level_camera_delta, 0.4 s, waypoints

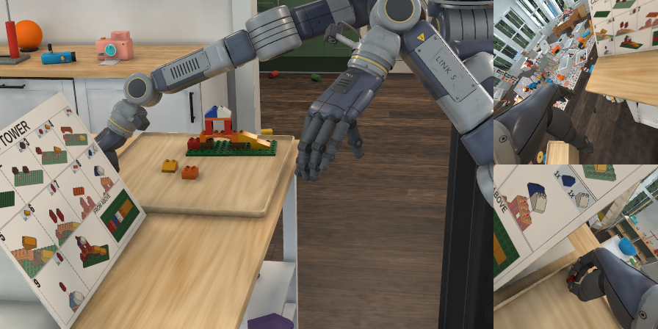R -333 590 1414, 0 100 0, -94 0 -33, 6, tips 15 35 123, 24 59 125, 6 54 124, -10 40 64, -21 39 58. L 114 386 1020, 0 100 0, 78 0 62, 96, tips 15 12 123, 21 -106 124, 4 -106 125, -13 -107 122, -28 -104 102. Base. Camera 617, -1 36 93, 100 4 0

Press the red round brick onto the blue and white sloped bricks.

R507463508500500500494t502517494i498489496m500492496r500500495l501500497 L500500500
